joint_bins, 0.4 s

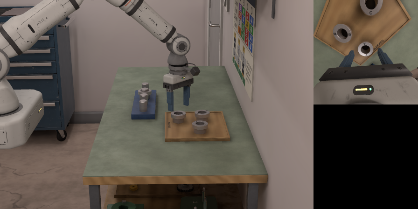R joints -19 51 83 0 47 62, 656 200 74, 0 0 -100, -69 -72 0, 72. Torso joints 589. Base. Camera 623 -1590 703, -2 94 -33, 100 2 -2

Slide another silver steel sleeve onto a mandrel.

128 139 127 128 118 128 75 128 128 128 128
